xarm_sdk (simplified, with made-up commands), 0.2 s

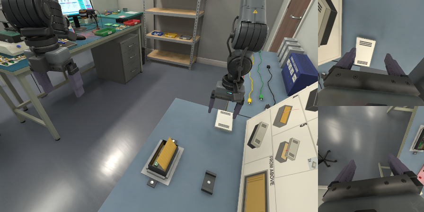R 503 49 230, 0 0 -100, 0 100 0, 94. L 321 566 73, 0 -1 -100, -19 -98 1, 84. Base. Camera 849 402 493, -77 -14 -62, -18 98 1
right.set_servo_cartesian([503.0, 48.5, 230.0, 179.9, 0.0, 180.0])
right.set_gripper_position(850)
left.set_servo_cartesian([320.9, 566.3, 73.0, 179.7, 0.1, -10.7])
left.set_gripper_position(764)
base.move(0.0, 0.0, 0.0)

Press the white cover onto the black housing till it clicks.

right.set_servo_cartesian([503.2, 48.3, 230.1, 180.0, 0.0, 180.0])
left.set_servo_cartesian([300.2, 586.7, 58.0, 179.8, 0.0, -12.0])
base.move(-0.1, 0.1, 0.0)
